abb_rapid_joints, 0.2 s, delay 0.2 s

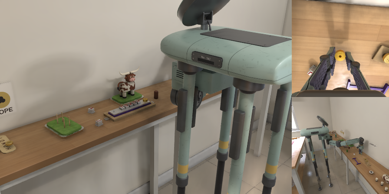R joints 80 98 -83 62 94 -99 -22, 650 -487 906, 1 0 -100, 7 -100 0, 25. Torso joints 618. Base. Camera -578 923 1554, 70 -60 -40, -65 -76 0
MoveAbsJ [80.4,98.0,-83.5,61.8,94.2,-98.9,-21.8], vmax, fine, tool0;
g_MoveTo 24.8;
Set_torso [618.2];
Set_base [0.0,0.0,0.0];

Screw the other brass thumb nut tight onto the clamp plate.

MoveAbsJ [89.7,102.1,-79.4,85.3,101.2,-101.2,-41.2], vmax, fine, tool0;
g_MoveTo 19.0;
Set_base [-0.1,0.1,0.0];
